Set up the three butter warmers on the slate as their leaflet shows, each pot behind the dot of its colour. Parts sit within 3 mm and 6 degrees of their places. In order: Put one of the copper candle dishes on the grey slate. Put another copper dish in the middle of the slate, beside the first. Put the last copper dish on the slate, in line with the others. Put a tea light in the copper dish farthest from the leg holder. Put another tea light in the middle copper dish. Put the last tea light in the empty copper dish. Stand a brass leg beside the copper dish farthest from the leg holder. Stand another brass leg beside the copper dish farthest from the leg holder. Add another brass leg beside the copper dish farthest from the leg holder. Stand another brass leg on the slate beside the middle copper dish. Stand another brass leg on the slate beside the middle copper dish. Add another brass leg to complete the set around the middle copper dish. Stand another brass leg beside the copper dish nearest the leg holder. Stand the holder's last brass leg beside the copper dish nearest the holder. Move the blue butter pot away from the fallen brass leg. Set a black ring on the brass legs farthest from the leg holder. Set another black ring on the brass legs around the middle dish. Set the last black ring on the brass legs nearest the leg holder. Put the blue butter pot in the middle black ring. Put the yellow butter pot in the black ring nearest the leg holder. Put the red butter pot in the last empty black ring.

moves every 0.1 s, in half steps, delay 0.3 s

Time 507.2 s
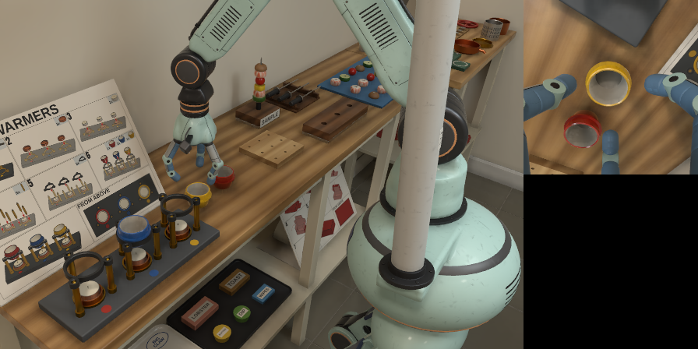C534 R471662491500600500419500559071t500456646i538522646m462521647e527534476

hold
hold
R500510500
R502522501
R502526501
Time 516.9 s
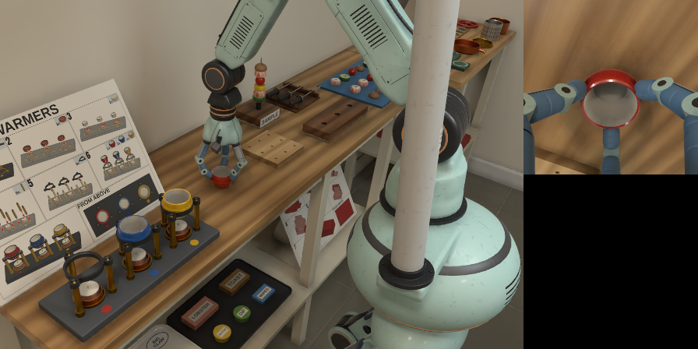C534 R485673512500600500419500559050t500467646i528516646m472517646e527538489

R491412485
R484404472
R477410455
R467424439
R461440427
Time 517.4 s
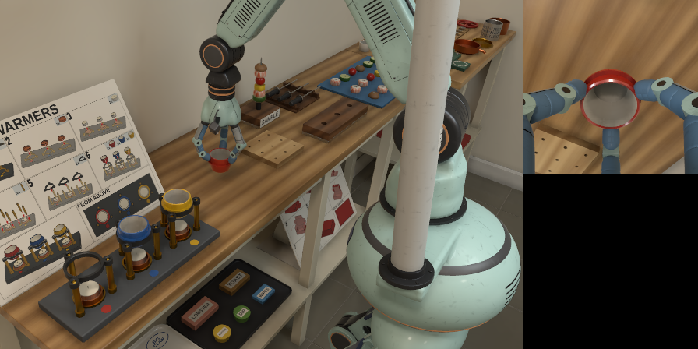C534 R484657509500600500419499559049t500467646i528516645m472517646e534531484

R456458418
R451474411
R449488407
R450496406498502499500
R450500406
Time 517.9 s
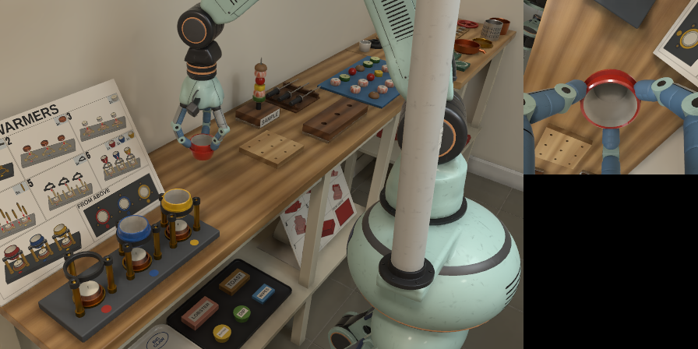C534 R473640491500600501419499559049t500467646i528516645m472517646e540525473

R451500408
R449500407
R449500407
R450500406
R452498407
